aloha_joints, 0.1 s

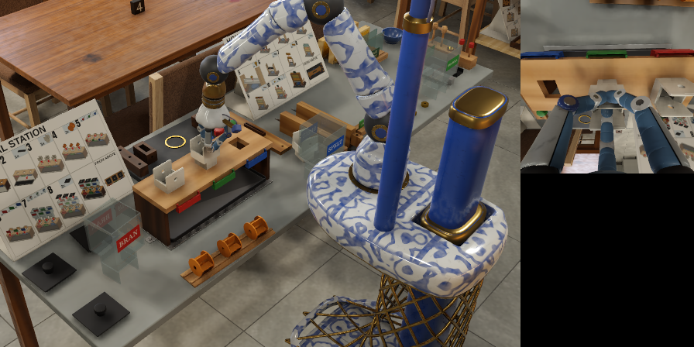R joints -19 27 14 107 -13 44 -18, 466 219 225, 8 -1 -100, 52 85 4, 0, tips 0 -8 144, 5 1 145, -10 5 145. Torso joints 586. Base. Camera -658 1276 1342, 52 -59 -62, -74 -67 1
[-0.327, 0.475, 0.241, 1.863, -0.230, 0.761, -0.319, 0.00, 0.000, -0.008, 0.144, 0.005, 0.001, 0.145, -0.010, 0.005, 0.145, 0.586, 0.000, 0.000, 0.000]

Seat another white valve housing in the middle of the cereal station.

[-0.329, 0.483, 0.238, 1.869, -0.235, 0.745, -0.314, 0.13, 0.000, 0.011, 0.132, -0.020, -0.012, 0.124, 0.017, -0.010, 0.125, 0.586, 0.000, 0.000, 0.000]
